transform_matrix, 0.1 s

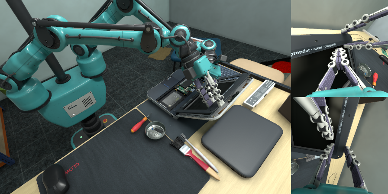R 723 342 189, 65 1 -76, 76 1 65, 36. L 703 380 150, 62 -71 -33, -47 -68 57, 0. Camera 876 -50 620, -58 40 -71, 65 75 -11
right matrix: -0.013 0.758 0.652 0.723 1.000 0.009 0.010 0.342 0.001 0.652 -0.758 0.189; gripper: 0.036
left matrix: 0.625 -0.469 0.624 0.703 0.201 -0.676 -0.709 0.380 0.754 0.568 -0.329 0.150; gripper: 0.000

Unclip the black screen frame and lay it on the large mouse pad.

right matrix: -0.013 0.759 0.651 0.721 1.000 0.008 0.011 0.342 0.003 0.651 -0.759 0.195; gripper: 0.030
left matrix: 0.626 -0.468 0.624 0.699 0.199 -0.677 -0.708 0.381 0.754 0.568 -0.331 0.154
